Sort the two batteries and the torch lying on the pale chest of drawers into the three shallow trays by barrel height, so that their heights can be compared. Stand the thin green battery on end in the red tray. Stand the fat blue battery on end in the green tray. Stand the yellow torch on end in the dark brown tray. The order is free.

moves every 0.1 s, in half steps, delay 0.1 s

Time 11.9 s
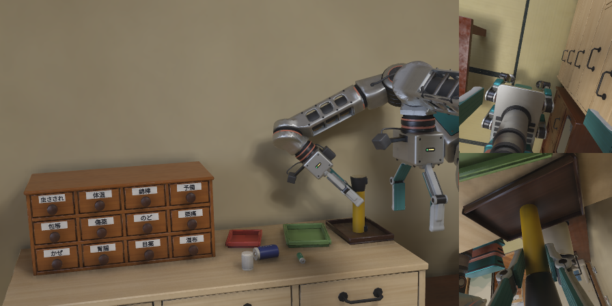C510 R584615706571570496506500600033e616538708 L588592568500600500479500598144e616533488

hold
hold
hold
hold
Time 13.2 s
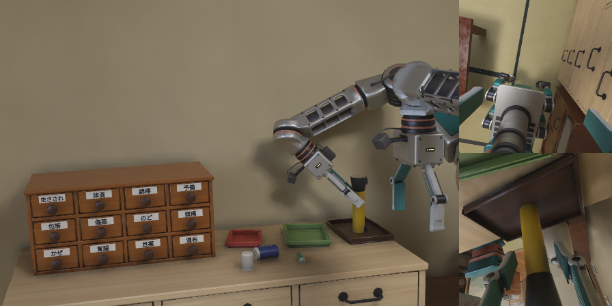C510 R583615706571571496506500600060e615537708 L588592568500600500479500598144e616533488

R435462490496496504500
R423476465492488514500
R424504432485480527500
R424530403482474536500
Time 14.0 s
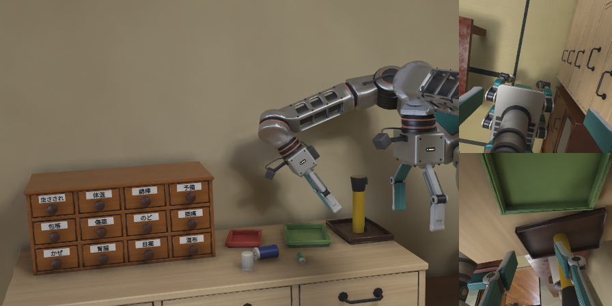C510 R561616687553585500486509599060e605540703 L588592568500600500479500598144e616533488

R383514402502484535500
R376506407506486531500
R374502412511488529500e429508421
R369498417512488528500e426526424
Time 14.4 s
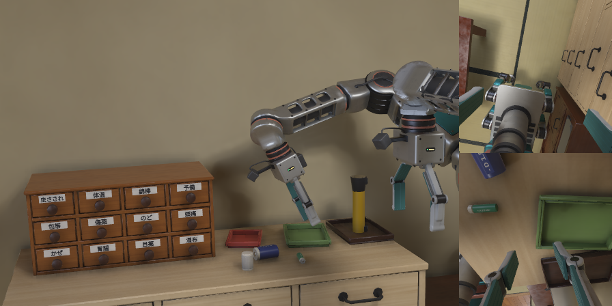C510 R543619672537593506476504597057e595541692 L588592568500600500479500598144e616533488

R368498421513488527500e426540424
R374498429513490524500e429542418
R384500439513492521500e435546421
R406504451512494517500e446550438
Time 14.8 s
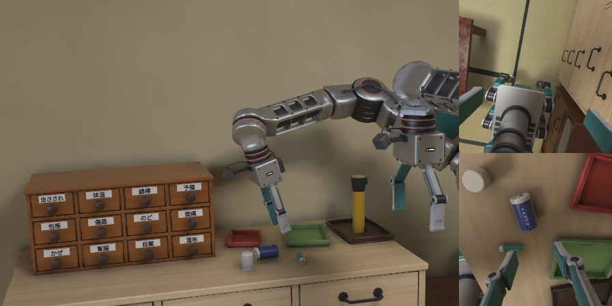C510 R522618660524596515470493595057e583547679 L588592568500600500479500598144e616533488

R431510468509494514500e458552463 Le500500500
R459512483e476542485
R479508493503498506500
hold
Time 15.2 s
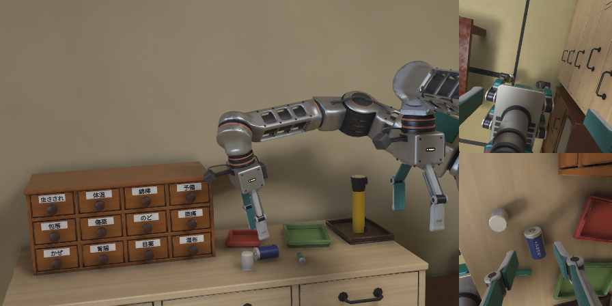C510 R512620655518596520468487594057e578554674 L588592568500600500479500598144e616533488

hold
hold
R500502500
R501508501
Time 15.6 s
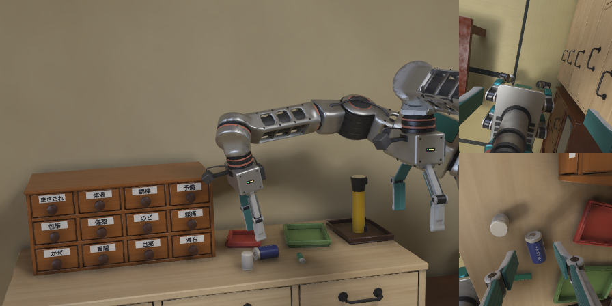C510 R511620654517596520468486594057e578554674 L588592568500600500479500598144e616533488

R507530504500498500500
R511554508500496500500
R514570511
R513570512
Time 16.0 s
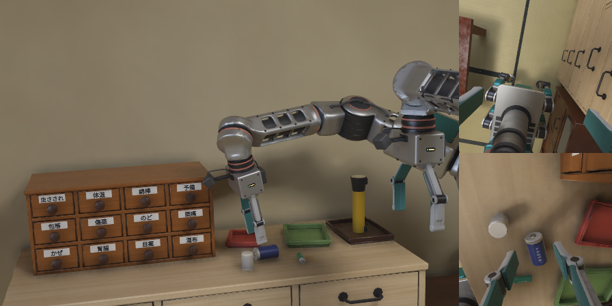C510 R512624655517596520467486593057e578556677 L588592568500600500479500598144e616533488

R510556510
R507540510e499526521
R503524506
R503514503
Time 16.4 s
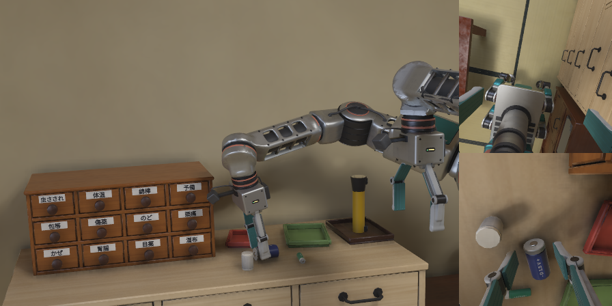C510 R514633657516596521467486593057e578560680 L588592568500600500479500598144e616533488

R501506501
hold
hold
R500502500500500500460
R500500500500500500460
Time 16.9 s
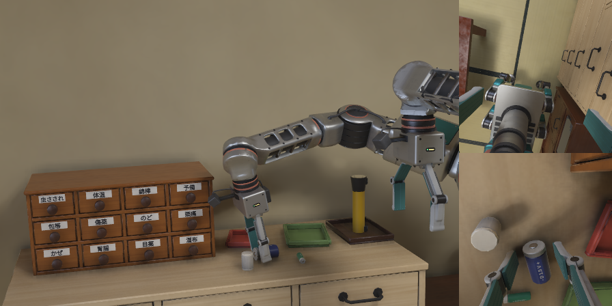C510 R514634657516597520467486593057e578561681 L588592568500600500479500598144e616533488

R500500500500500500460
R500500500500500500460
R500500500500500500490
R500500500500500500490
R500500500500500500490
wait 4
R500482500
R501462501500502503500
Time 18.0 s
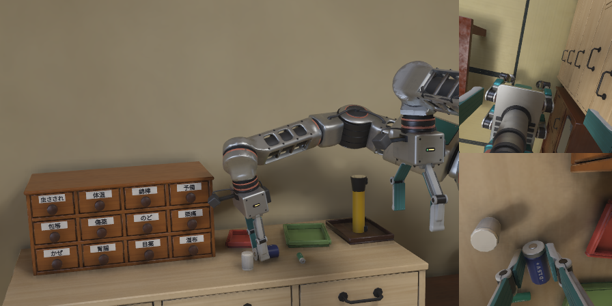C510 R514635657517596520467486593034e578561681 L588592568500600500479500598144e616533488

R509442511506510514500
R520436522513520527500
R532448536521532539500
R538464544524540548500
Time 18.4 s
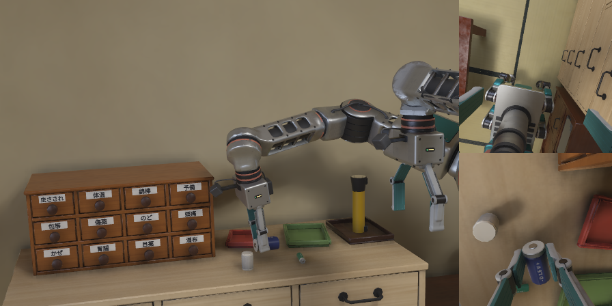C510 R515626659509597523474480594034e584555687 L588592568500600500479500598144e616533488

R541478547524544553500e561490584
R542486549527546556500e554502574
R542490549527546556500e549500561
R544490550528546557500e541500547
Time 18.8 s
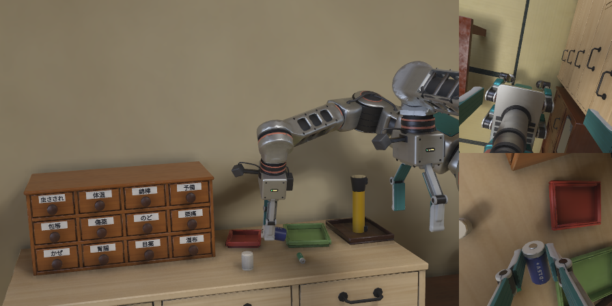C510 R522623667488592537505463593034e593554700 L588592568500600500479500598144e615533488

R544490550528546557500e533496535
R545490549528546557500e525490521
R545490549528546557500e518470501
R545490549528546557500e512446479
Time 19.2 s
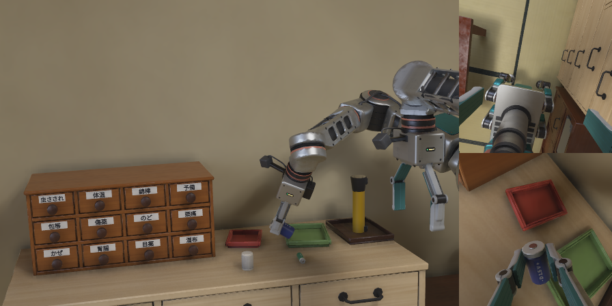C510 R529621675472579555540457581034e598553704 L588592568500600500479500598144e616533488

R545490549528546557500e506432462
R546488550528546557500e496438452
R548488551525546557500e487450444
R548490551527546559500e476458433
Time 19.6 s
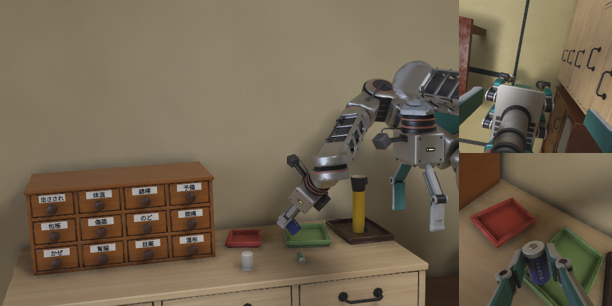C510 R536620683466559573570464562034e598544698 L588592568500600500479500598144e615533488

R548494551527548559500e466468426
R548498548528546557500e457480423
R543508544525542552500e453494425
R538518539522536546500e452508432
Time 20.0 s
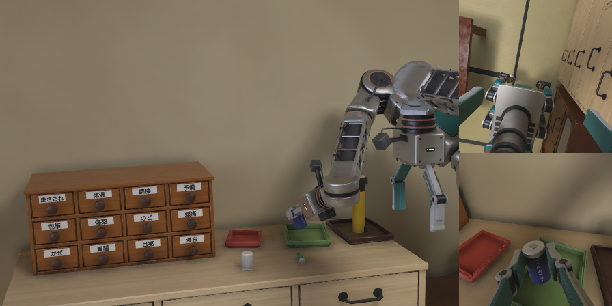C510 R544619691471537588591483537034e592540687 L588592568500600500479500598144e616533488

R529526528516528535500
R519528518510520524500
R510524510
hold
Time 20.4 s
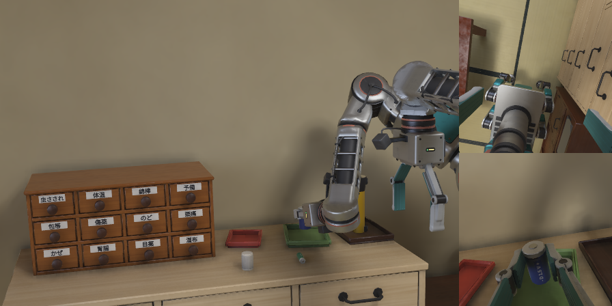C510 R548623695479523595598499521034e586543680 L588592568500600500479500598144e616533488

hold
hold
hold
hold
R500504500501500501500
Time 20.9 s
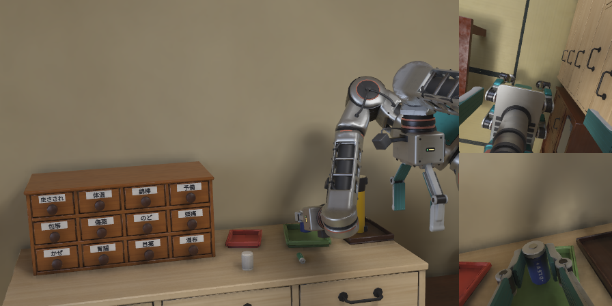C510 R548624696480523595598500520034e586543680 L588592568500600500479500598144e616533488

R500508500
R500512500
R500514500
R500514500
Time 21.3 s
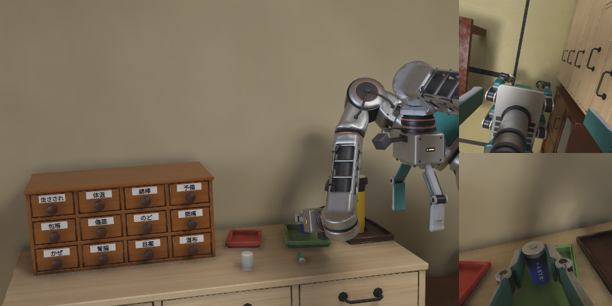C510 R548626696480522595598500520034e585545679 L588592568500600500479500598144e616533488

R500514500
R500512500
R500512500
R500510500
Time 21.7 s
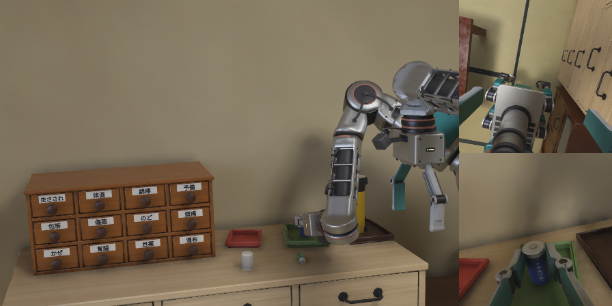C510 R548628696480522595598500520034e584546679 L588592568500600500479500598144e616533488

R501508499
R500506500
R500500500
hold
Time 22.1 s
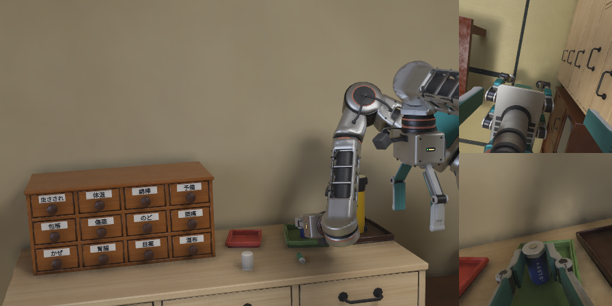C510 R548629696480522596598500520034e583547679 L588592568500600500479500598144e616533488

hold
hold
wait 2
R500500500500500500525
hold
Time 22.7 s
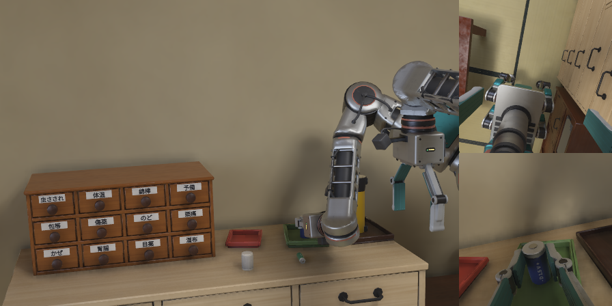C510 R548629696480522595598500520034e583547679 L588592568500600500479500598144e616533488

hold
hold
R501496496
R504486484
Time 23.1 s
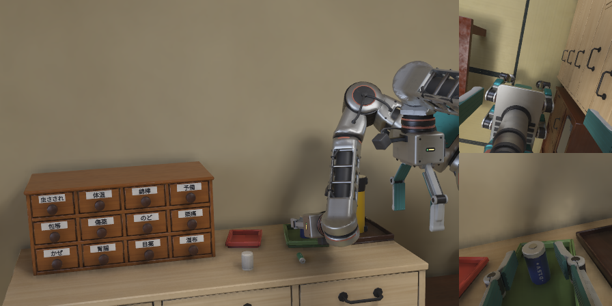C510 R548629696480522595598500520059e583547679 L588592568500600500479500598144e616533488

R506474464497498500500e506486494
R507460440490498499500e511478494
R504454421479496496500e523466505
R492460410462492494500e534464525
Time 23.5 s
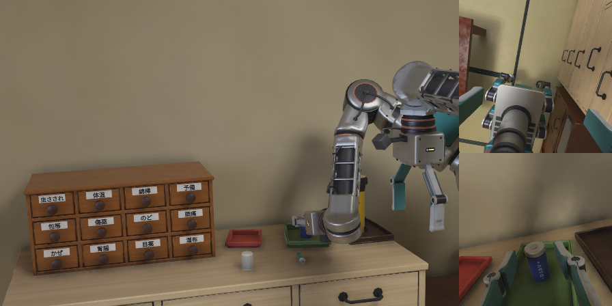C510 R549625690479525595598500521059e585543678 L588592568500600500479500598144e616533488

R485474406446490490497e542478554
R475490410436488489500
R471502414432488487492
R468508412432490485500
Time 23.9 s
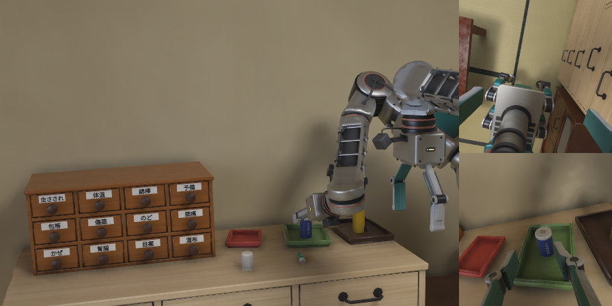C510 R547620675477551583597502526052e591542687 L588592568500600500479500598144e616533488

R468506400433496483493
R471504383437504482500
R475502373447514483500e463538478
R483502376466522487500
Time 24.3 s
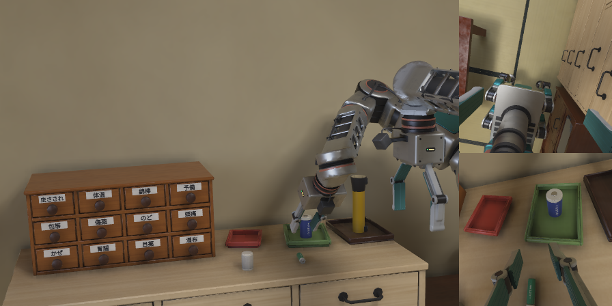C510 R542621659481578559596503526043e590548692 L588592568500600500479500598144e616533488

R492506393484528490500
R498512426498526496500
R501516459504520498500
R501514484
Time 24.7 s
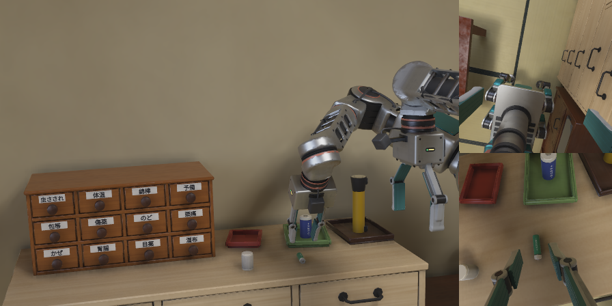C510 R541622643493584553599500513043e583549680 L588592568500600500479500598144e616533488

hold
hold
hold
hold
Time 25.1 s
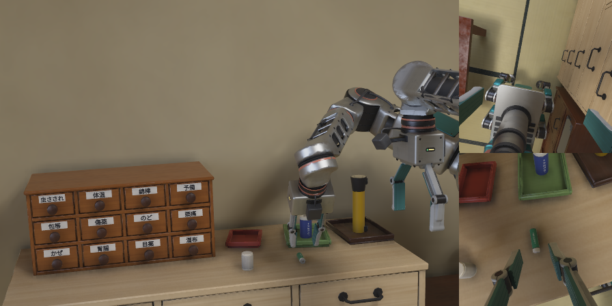C510 R541623642495584555600500509043e582550679 L588592567500600500479500598144e616533488

R497522514
R495542528499502501500
R494558538
R495560540
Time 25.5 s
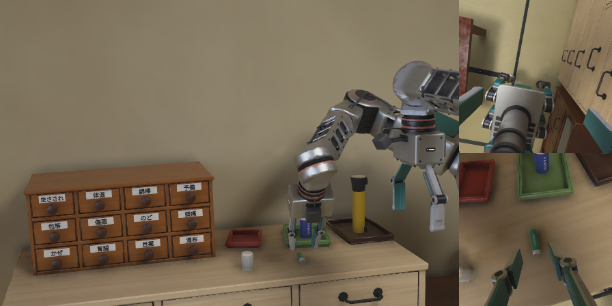C510 R540628645495584554600500509043e582553682 L588592568500600500479500598144e616533488

R496550533e499538530
R499536524
R497522514
R497514509
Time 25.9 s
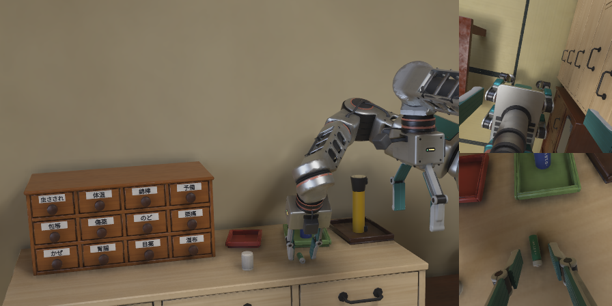C510 R540635650495584554600500508043e582558686 L588592568500600500479500598144e616533488

hold
hold
hold
R500500500500500500460
R500500500500500500460
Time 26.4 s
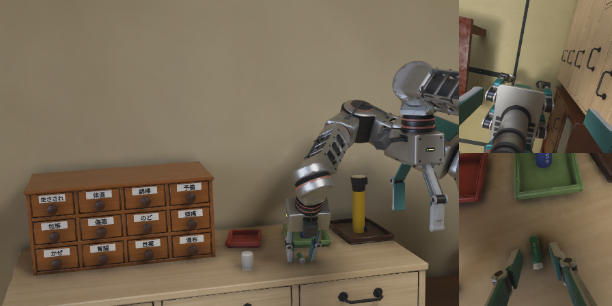C510 R539636650495584554600500509043e582558686 L588592568500600500479500598144e616533488

R500500500500500500460
hold
R500500500500500500472
hold
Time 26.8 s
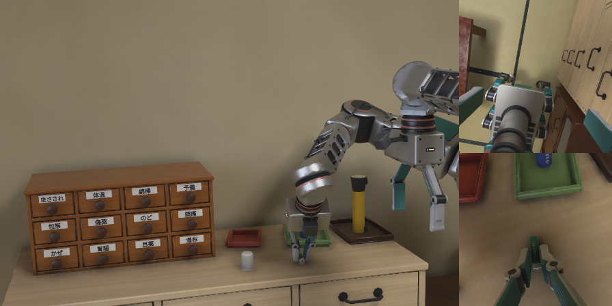C510 R539636650495584554600500509014e582558686 L588592568500600500479500598144e616533488

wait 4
R500482500
R499464501500496497500
R495448509504486487500
R489446517508474474500
R484454526512462462500
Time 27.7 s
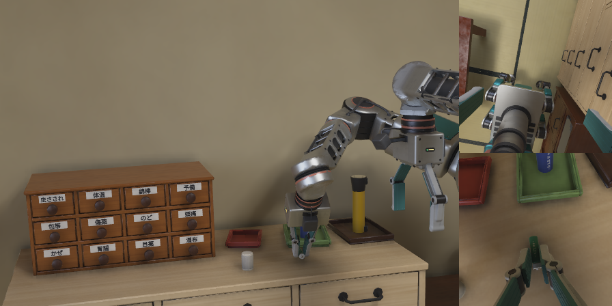C510 R539630651496584554599497512014e583553685 L588592568500600500479500598144e616533488

R478464529515452453500
R477476533516448449500
R475484534516446446500e493472455
R475490534516444446500e491484461
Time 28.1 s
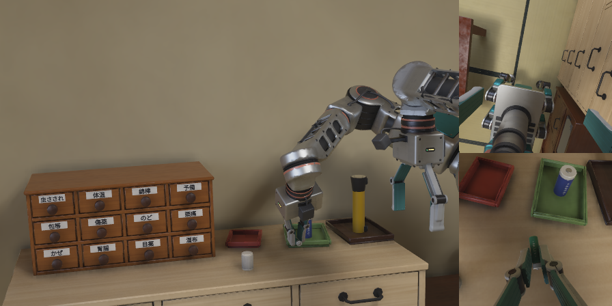C510 R536625655502580560589471535014e583547679 L588592568500600500479500598144e616533488

R474494536516444446500e488500472
R475496534516444446500e485512481
R474496536516444446500e483524489
R472494535516444446500e486524495
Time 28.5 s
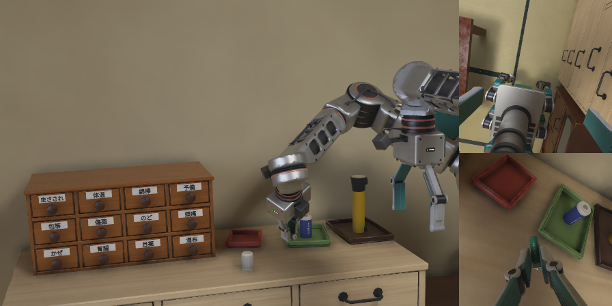C510 R532624661505573568563444555014e581548675 L588592568500600500479500598144e616533488

R475494534516444446500e486526497
R472494535516444446500e490520499
R474496533516444446500e492518500
R474494533516444446500e491514497
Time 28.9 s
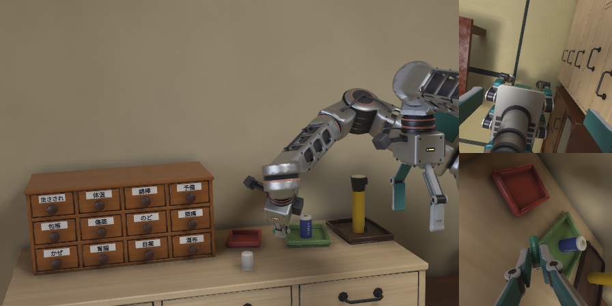C510 R528623666504566575525426563014e579551675 L588592568500600500479500598144e616533488

R474496533516444446500e496508499
R472494535516444446500
R472496535516444446500e503496503
R472494535516444446500e504494504
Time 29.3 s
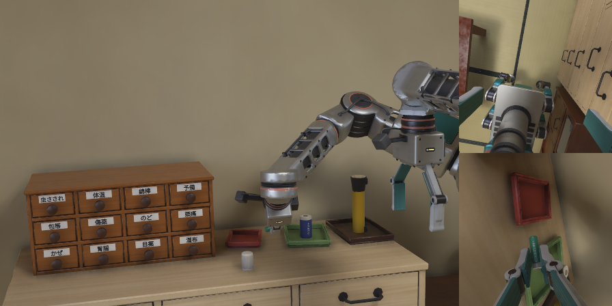C510 R523622672499558581483420557014e579552674 L588592568500600500479500598144e616533488

R472496535516444446500
R472496535516444446500
R474494533516444446500
R474494533516444446500
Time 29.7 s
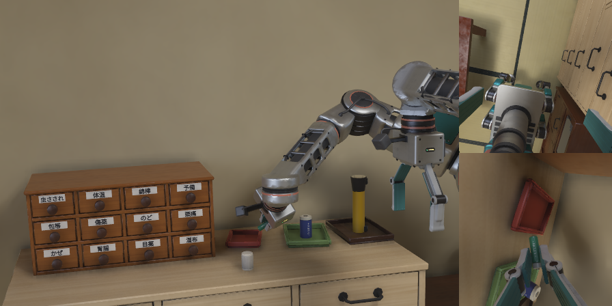C510 R519622677490553584444427539014e580550676 L588592568500600500479500598144e616533488

R472496535516444446500
R472496535516444446500
R471498533516444446500e518490528
R472498532514446447500e519492532
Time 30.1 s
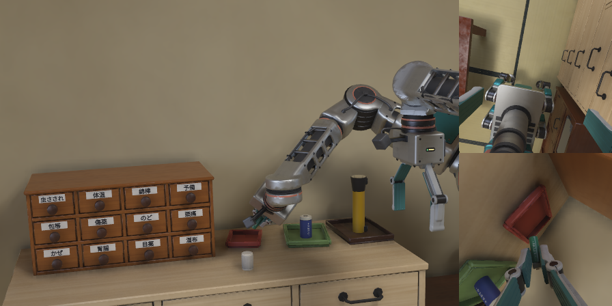C510 R515621683479550584417446512014e583547678 L588592568500600500479500598144e616533488

R472502532514446447500e522494538
R472506532516444446500e521494533
R474512533516446446500e521498536
R475518529514450450500e518502534
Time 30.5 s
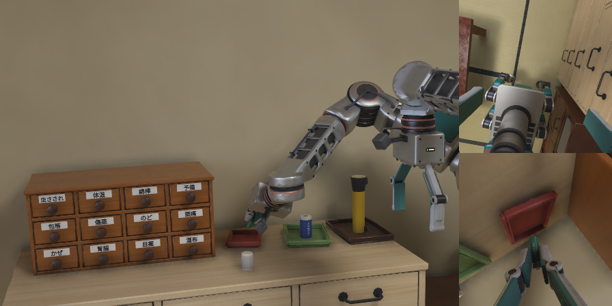C510 R510621688469551580406473481014e586546684 L588592568500600500479500598144e616533488

R479522527512456459500e515502528
R485526519508466469500e510504521
R489528512507476479500e506508517
R494522506
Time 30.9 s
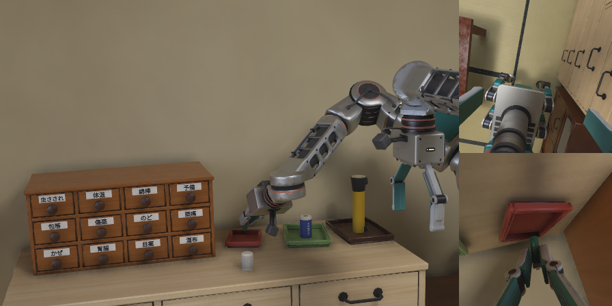C510 R507625692463554576409496458014e588547688 L588592568500600500479500598144e616533488

hold
hold
hold
R500500500499500499500
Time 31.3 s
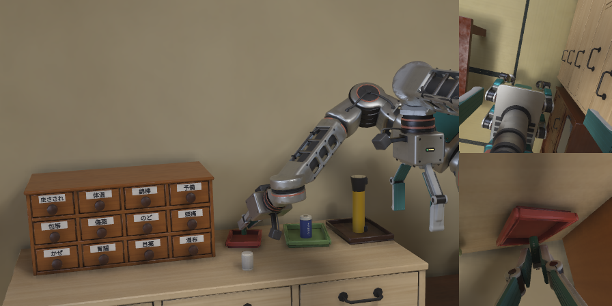C510 R506627692462554575411500455014e588548688 L588592568500600500479500598144e616533488

hold
hold
R500498500
R500500500
